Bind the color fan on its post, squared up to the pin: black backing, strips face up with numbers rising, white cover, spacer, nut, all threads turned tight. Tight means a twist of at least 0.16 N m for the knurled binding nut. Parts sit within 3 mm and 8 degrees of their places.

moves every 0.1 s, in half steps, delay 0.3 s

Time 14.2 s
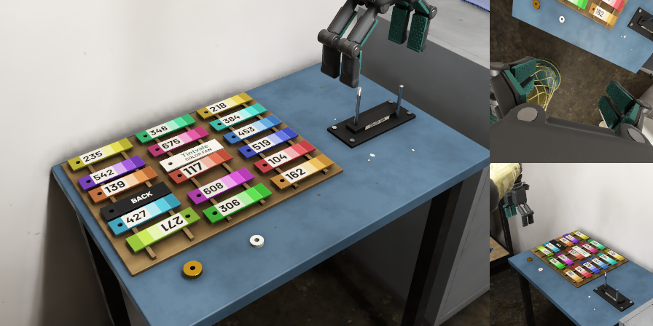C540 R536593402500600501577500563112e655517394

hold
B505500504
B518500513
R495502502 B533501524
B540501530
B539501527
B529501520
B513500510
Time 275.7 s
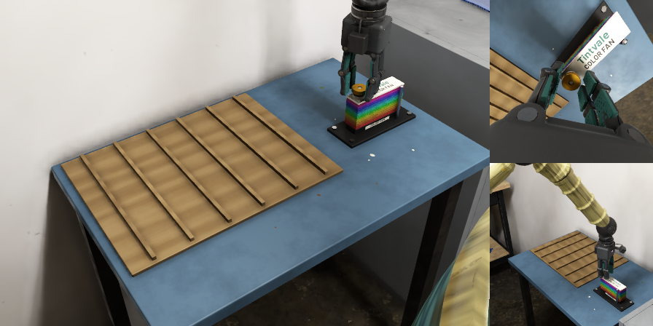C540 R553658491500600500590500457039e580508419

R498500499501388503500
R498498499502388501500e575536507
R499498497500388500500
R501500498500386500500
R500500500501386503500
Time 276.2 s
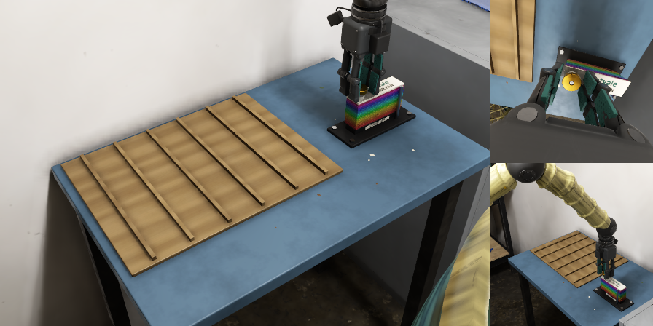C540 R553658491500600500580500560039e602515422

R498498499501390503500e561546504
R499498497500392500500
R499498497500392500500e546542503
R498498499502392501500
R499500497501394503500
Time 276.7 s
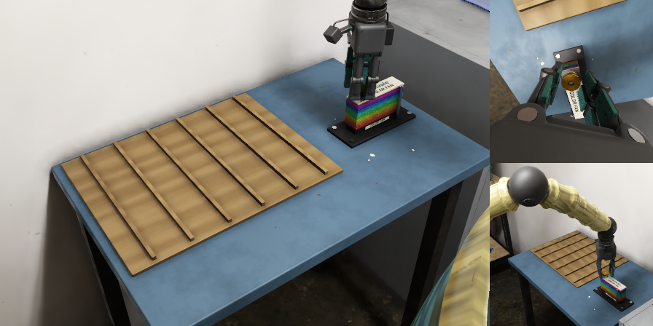C540 R553658491500600500485500599039e620526423

R499498497499396502500e530538502
R498498499500398500500
R498500499502398501500e525530499
R499500497502396501500
R501498498500396500500e522530500
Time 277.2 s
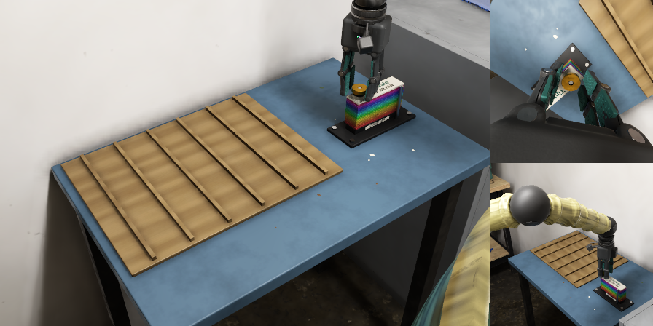C540 R553658491500600499408500539039e630537424

R498498499499410502487
R499500497499454502500
R498498499500502500500
R496498498500554500500
R496498498501590498500e487480500
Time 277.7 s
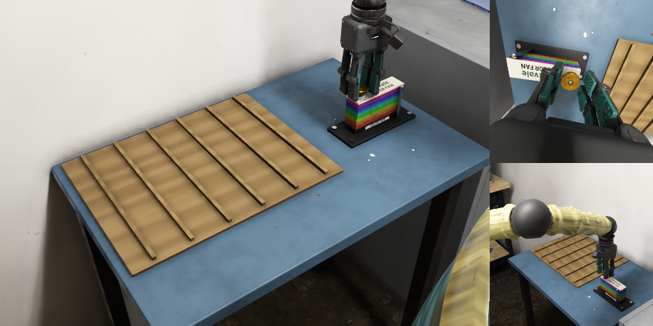C540 R553658491500600499412500453031e636545424

R496498498501604498496
R496498498500606500500
R498498499500604500500e476470499
R498498499501604498500e476472499
R498498499499606497500
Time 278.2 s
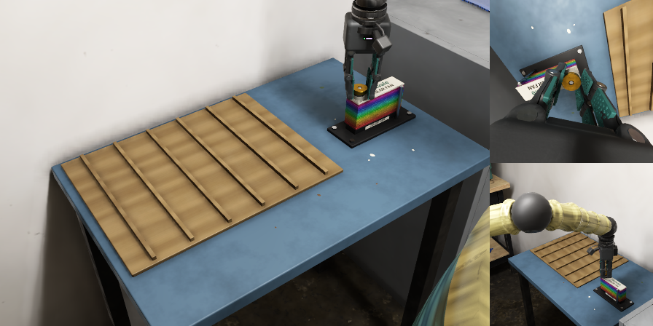C540 R553658491500600500401500517029e634541424

R498498499498608499500
R498498499498610499500e461462498
R498498499499608497500
R499498497499610497500e450458497
R498498499499612497500
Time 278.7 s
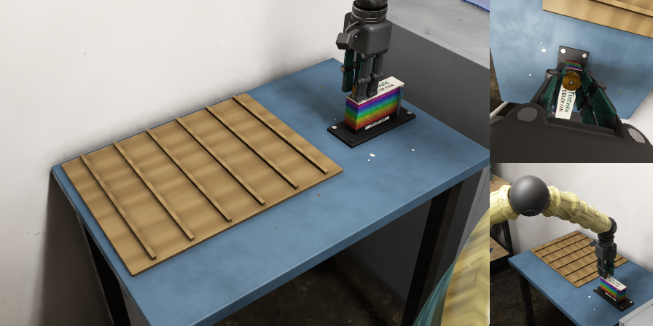C540 R553658491499600500462500592029e625531424

R499498497498614499500e439456496
R499498497499614497500
R499498497499614497500e428460495
R499498497499614497500
R499498497499614497500
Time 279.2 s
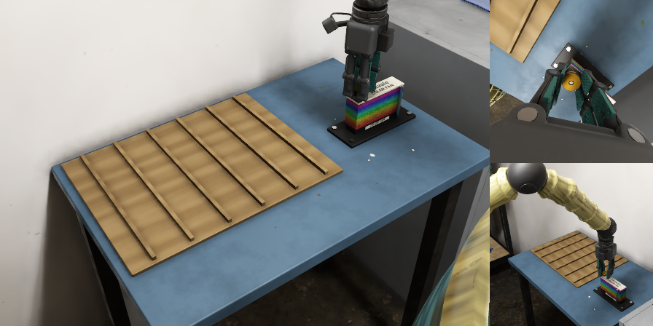C540 R553658491499600500563500578029e612520423

R499500497499614497500e421472491
R499500497499614497500
R499500497498614499500
R498500499499614497500
R498500499499614497500e416488488
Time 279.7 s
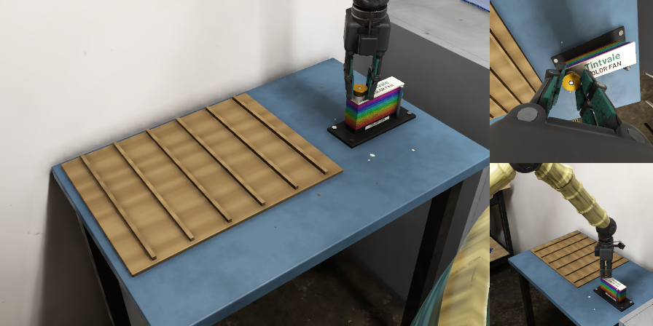C540 R553658491500600500598500480029e591510421

R498500499499614497500
R500498500499612497500
R500498500499586497500
R500498500499542497500
R500498500500510500500
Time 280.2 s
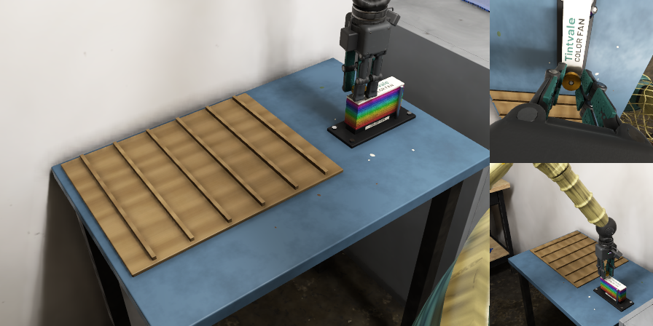C540 R553658491500600500527500404028e570506418

hold
hold
R500498500500496500510
R500498500500486500500
R498498499500448500500e542500506
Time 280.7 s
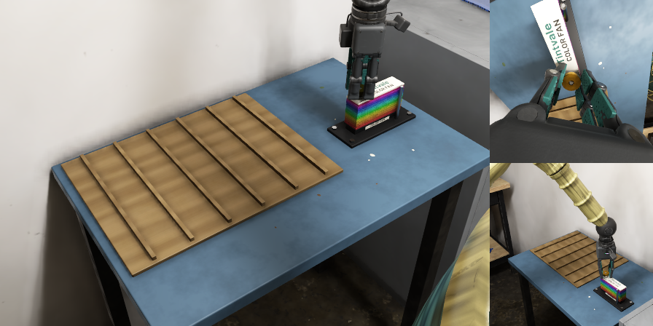C540 R553658491500600500498500400028e560506416

R499500497500406500500
R501500498500388500500
R501500498499386502500
R498498499501386503500e588512513
R499498497502384501500
